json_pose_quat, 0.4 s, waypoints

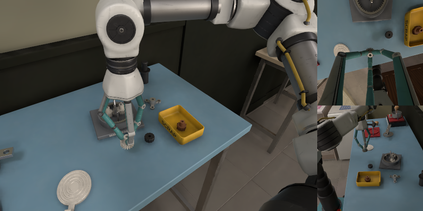R 416 4 104, 0 0 -100, -63 -77 0, 11, tips 0 -11 198, 11 6 198, -10 6 199. Camera 56 133 521, 66 -40 -63, -49 -87 4
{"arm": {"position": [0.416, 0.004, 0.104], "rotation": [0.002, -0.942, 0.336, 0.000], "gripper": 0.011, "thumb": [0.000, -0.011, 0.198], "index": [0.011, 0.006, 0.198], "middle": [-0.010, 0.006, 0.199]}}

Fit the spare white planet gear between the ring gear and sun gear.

{"arm": {"position": [0.504, -0.012, 0.145], "rotation": [0.003, -0.947, 0.322, 0.002], "gripper": 0.000, "thumb": [0.000, -0.001, 0.195], "index": [-0.003, -0.001, 0.193], "middle": [0.005, -0.003, 0.193]}}
